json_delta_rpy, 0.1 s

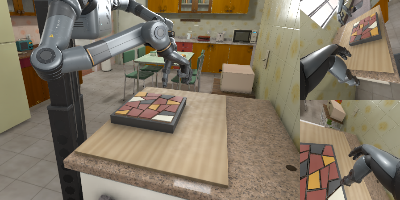R 461 -235 175, 2 1 -100, 86 51 2, 80, tips 16 -2 124, 28 95 125, 6 95 125, -13 40 67. L 436 199 175, 0 0 -100, -33 94 0, 80, tips 17 2 124, 28 -95 125, 6 -95 125, -13 -40 66. Base. Camera 406 -1057 414, -5 93 -36, 100 6 2

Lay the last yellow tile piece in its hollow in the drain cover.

{"right": {"position": {"x": -8.9, "y": -13.5, "z": 0.2}, "rotation": {"roll": -0.3, "pitch": 0.4, "yaw": 2.9}}}
